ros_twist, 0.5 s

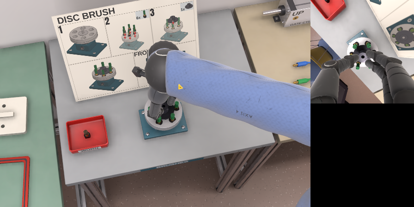R 622 -159 1021, -1 0 -100, 79 -61 0, 17, tips 0 -21 177, 15 19 178, -15 19 178. Base. Camera 161 -58 2098, 40 -7 -92, -18 -98 -1

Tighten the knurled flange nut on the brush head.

twist: {linear: {x: 0.001, y: -0.001, z: -0.004}, angular: {x: 0.00, y: -0.02, z: -0.06}}
gripper: {position: 0.000}
thumb: {thumb_x: 0.000, thumb_y: 0.017, thumb_z: 0.000}
index: {index_x: 0.000, index_y: -0.011, index_z: 0.000}
middle: {middle_x: 0.000, middle_y: -0.016, middle_z: 0.000}
cmd_vel: {linear: {x: 0.000, y: 0.000}, angular: {z: 0.000}}
